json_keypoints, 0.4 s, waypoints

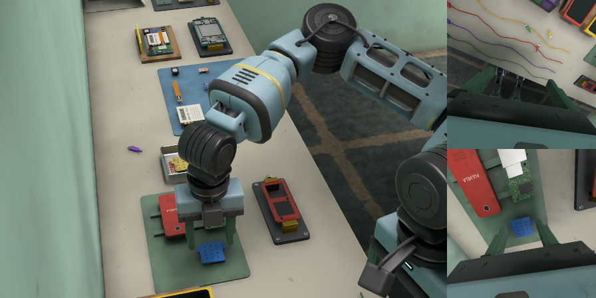R 513 -427 39, 0 0 -100, -96 27 -1, 58. L 430 -46 242, 0 0 -100, 0 -100 0, 110. Camera 777 227 805, -32 -71 -62, -91 42 -2
{"right": {"points": [512.5, -426.3, 159.2, 550.7, -437.3, 39.4, 475.5, -416.2, 38.9]}, "left": {"points": [429.8, -45.6, 362.0, 430.0, -110.7, 242.1, 429.7, 19.3, 242.0]}}

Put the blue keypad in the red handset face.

{"right": {"points": [513.0, -425.7, 146.6, 551.1, -436.8, 26.8, 475.9, -415.7, 26.4]}, "left": {"points": [430.0, -45.6, 361.9, 430.2, -110.7, 242.0, 429.9, 19.3, 241.9]}}
